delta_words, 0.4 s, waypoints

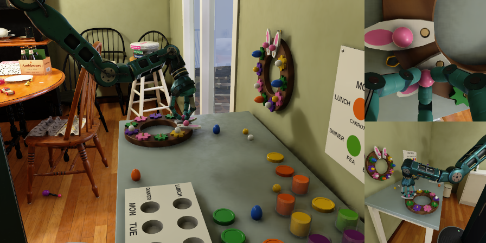R -3 471 1245, 0 100 0, -70 0 72, 14, tips 0 -15 151, 14 8 151, -12 7 151. Base. Camera 521, -1 37 93, 100 2 0

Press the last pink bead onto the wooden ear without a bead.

R up 6 tipaway 0 open 4t500497501i502502501m498502501 B500500500
